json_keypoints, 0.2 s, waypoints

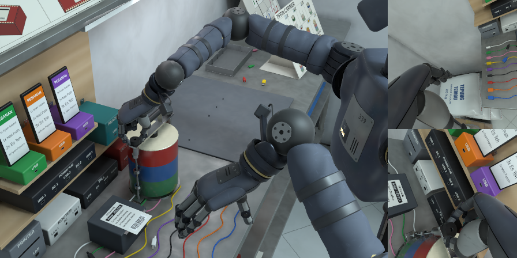R 633 -195 224, -3 -13 -99, 100 4 -4, 10, tips 11 29 123, 18 63 125, 6 45 63, -10 42 56, -22 41 51. L 475 271 374, 0 0 -100, -100 0 0, 96, tips 15 12 123, 21 -106 124, 4 -106 125, -13 -107 122, -28 -104 102. Base. Camera 575 861 973, -8 -82 -56, -100 9 2
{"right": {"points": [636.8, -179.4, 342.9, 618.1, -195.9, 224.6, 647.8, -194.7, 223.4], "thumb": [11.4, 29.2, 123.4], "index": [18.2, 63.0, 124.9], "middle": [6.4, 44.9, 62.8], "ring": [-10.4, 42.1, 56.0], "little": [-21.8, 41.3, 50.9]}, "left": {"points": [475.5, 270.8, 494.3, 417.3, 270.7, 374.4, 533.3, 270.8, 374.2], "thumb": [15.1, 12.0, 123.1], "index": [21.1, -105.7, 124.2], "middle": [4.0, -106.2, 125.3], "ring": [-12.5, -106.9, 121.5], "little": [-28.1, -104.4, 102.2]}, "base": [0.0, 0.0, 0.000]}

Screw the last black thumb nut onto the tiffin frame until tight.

{"right": {"points": [636.8, -179.5, 342.6, 622.7, -195.4, 224.1, 642.6, -196.4, 223.5], "thumb": [24.1, 62.3, 109.3], "index": [20.8, 32.6, 110.3], "middle": [6.4, 44.1, 63.3], "ring": [-10.4, 43.0, 55.6], "little": [-21.4, 41.3, 50.7]}, "left": {"points": [475.3, 270.1, 494.5, 417.1, 270.0, 374.6, 533.1, 270.1, 374.4]}}
